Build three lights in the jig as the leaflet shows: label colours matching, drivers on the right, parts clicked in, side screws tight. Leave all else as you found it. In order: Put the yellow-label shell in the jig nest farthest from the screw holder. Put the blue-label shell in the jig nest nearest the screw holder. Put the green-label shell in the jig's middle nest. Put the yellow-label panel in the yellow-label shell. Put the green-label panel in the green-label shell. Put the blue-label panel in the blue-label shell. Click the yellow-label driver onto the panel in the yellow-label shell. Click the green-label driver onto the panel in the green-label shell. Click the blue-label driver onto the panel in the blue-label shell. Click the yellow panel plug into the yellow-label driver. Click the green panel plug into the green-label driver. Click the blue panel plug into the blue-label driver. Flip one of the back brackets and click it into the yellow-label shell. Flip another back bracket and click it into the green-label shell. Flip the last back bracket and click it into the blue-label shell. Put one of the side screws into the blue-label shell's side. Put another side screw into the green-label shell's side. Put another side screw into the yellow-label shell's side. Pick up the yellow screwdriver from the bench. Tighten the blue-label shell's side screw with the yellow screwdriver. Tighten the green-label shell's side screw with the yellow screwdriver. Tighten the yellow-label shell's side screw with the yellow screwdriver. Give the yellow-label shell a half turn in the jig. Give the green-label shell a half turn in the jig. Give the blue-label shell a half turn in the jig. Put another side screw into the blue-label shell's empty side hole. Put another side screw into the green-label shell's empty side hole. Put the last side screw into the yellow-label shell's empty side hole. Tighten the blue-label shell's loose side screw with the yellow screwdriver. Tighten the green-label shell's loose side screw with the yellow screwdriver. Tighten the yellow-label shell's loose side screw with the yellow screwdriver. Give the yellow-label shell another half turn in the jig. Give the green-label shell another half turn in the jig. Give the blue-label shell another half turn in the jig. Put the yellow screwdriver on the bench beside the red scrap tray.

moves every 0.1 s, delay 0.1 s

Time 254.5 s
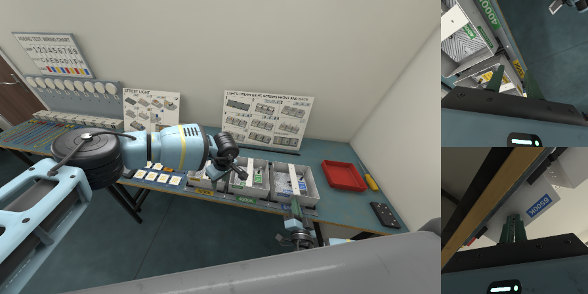C542 R582647336519499598422439515005e626595270 L499628344491599508424498435043e439551306 E492542

R502501503511501556500
R502501503511500556500
R501501503511500555500e500501496
R501500503511500555500
R501500503511500556500
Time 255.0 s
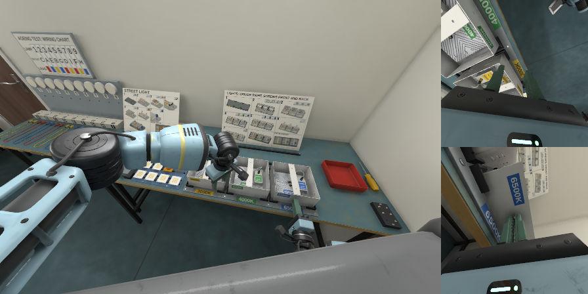C542 R582647336519500598511401497005e627596267 L499628343491599508424498435043e439551306 E492542

R501500503512500556500
R501500503511500552500e500502496
R501500500507500533500
R501500498
hold
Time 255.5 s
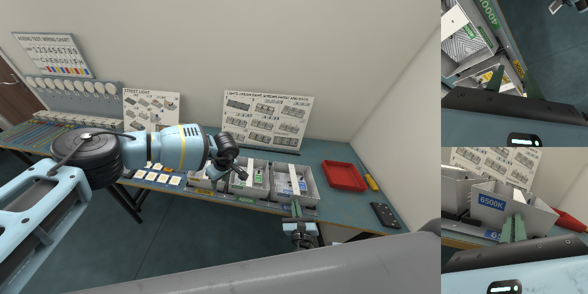C542 R582647336519500598584448484005e627597264 L499628343491599508424498435043e439551306 E492542

R500499498500501501500
hold
hold
R501500499
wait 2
R501500501500500500500 L483499498499502500500
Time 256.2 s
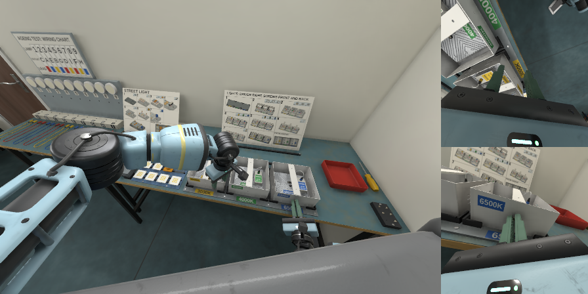C542 R582647335519500598585450483005e627597263 L499628343491599508424498435043e439551306 E492542

R501500503500500500510 L465497497499505499500
R502499503500500500508 L452496496499507499500
R501500500 L447496496498508499500
R498501489500500499500 L445496495498508499500
R497501479499501496500 L445495495498508499500
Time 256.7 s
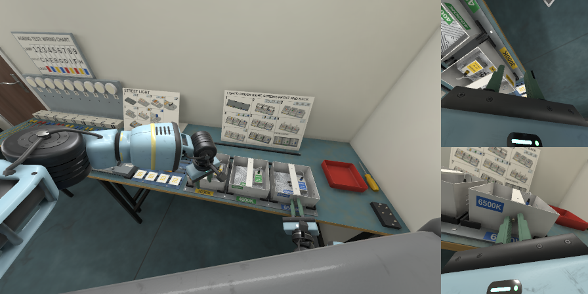C542 R582647336519500598585450484015e627597263 L481626342493599507418498443043e420548303 E492542

R505501471493503488500 L444495495498508500500
R517501468486505481500 L444496495498508500500
R531503467480507479500 L445496495498508499500
R542504468477510480500e520472494 L445495495498508499500e461493474
R548503470475512481500e519469497 L444495495498508500500e465493473
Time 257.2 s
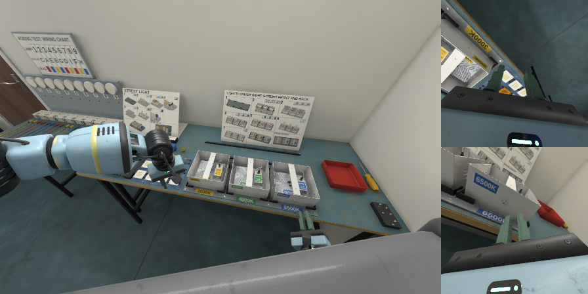C542 R589648321527513595569428490013e632592258 L450624339496600505410498456043e394546292 E492542

R551502473472513480503e518468498 L446496496498508500500e468495473
R554501481467513479500 L455498496498507499500
R557499489463513480500 L466497497499505500500
R557496495461514483500 L481497499
R556495498460514488500 L494500500499501500500
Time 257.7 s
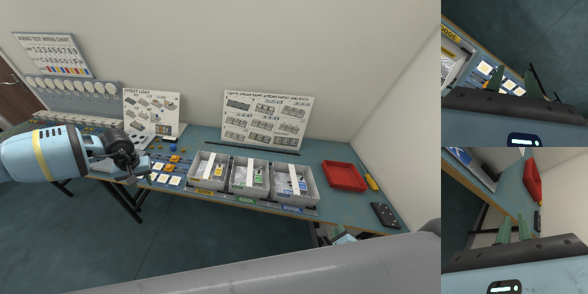C542 R620648308561547564536412530016e643570258 L424621336497600503405498469043e378543278 E492542

R554494499462515495500 L500501500499500500500
R551493500465515501500
R548492501469516509500
R544492501473518516500
R539495505481519524500
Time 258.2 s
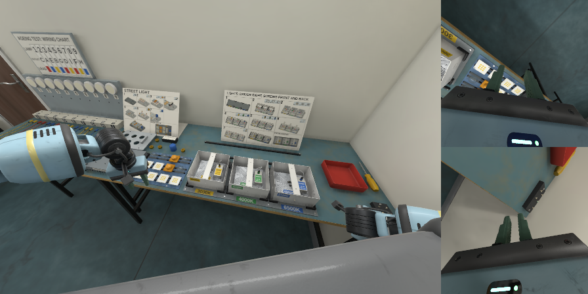C542 R646645308572569511546441567016e646556259 L423622336497600502405498469043e378544278 E492542

R535498510491520529500
R531501516500520530500
R529504523508519530500
R527507528514517528500
R525507527516515522500
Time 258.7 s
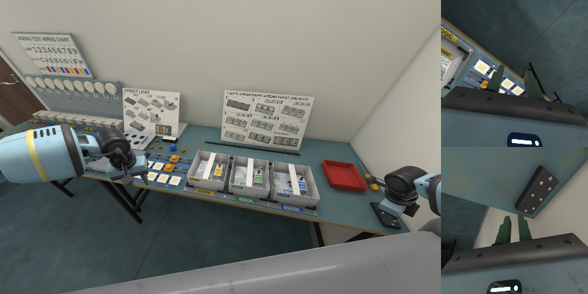C542 R665645315526595483586485549016e646551259 L423622336497600502405498469043e378544278 E492542

R519506523515512516500
R511503513509507508500
R503501504
hold
hold
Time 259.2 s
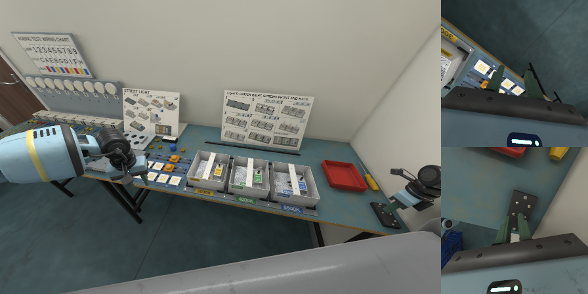C542 R673647325500600500595500531016e645556262 L423622336497600502405498469043e378544278 E492542

hold
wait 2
R500501499
R500501499500500501500
hold
hold
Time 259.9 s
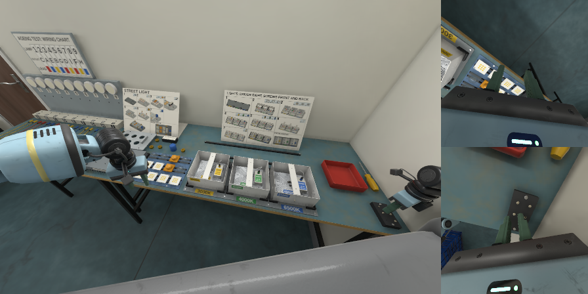C542 R673647324500600500595500532016e645556262 L423622336497600502405498469043e378544278 E492542

hold
R499509499
R499517499499500500500
R499517499
R500511500
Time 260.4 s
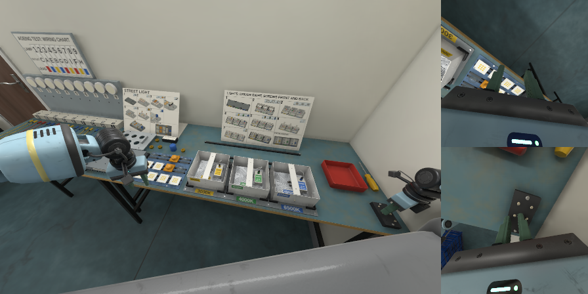C542 R673651324500600500595500532016e645559263 L423622336497600502405498469043e378544278 E492542

hold
hold
hold
R500500500500500500484
hold
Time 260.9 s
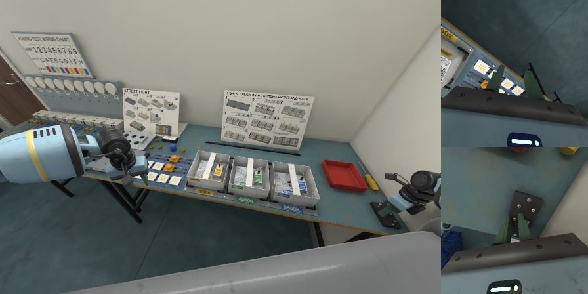C542 R673654324500600500595500532016e644561264 L423622336497600502405498469043e378544278 E492542

hold
hold
hold
hold
R500493500
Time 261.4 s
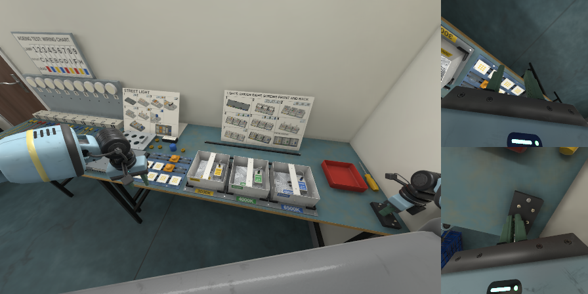C542 R673654324500600500595500532005e644561264 L423622336497600502405498469043e378544278 E492542

R500485500
R500481500
R497484499500498500500
R484490499497492499500
R469495499495485498500
